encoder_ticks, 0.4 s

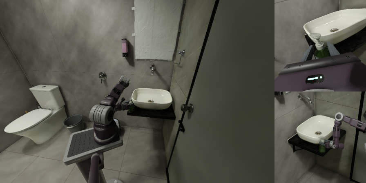R joints -56 79 31 117 30 -96 -20, 371 422 115, 73 59 -35, 63 -78 -1, 56. Camera 143 -375 683, 32 83 -46, 93 -36 0
1412,2949,2397,3384,2387,951,1824,56

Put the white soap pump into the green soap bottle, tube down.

1412,2936,2478,3506,2439,823,1829,56
